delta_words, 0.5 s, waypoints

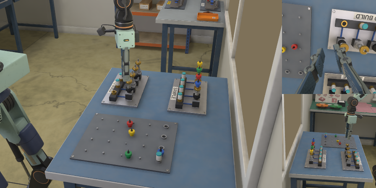R -56 535 1050, 1 100 1, -18 0 98, 26. Base. Camera 673, 0 51 86, 100 0 0

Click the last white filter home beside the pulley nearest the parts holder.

R right 67 down 25 near 187 tipnear 1 ccw 28 B500500500
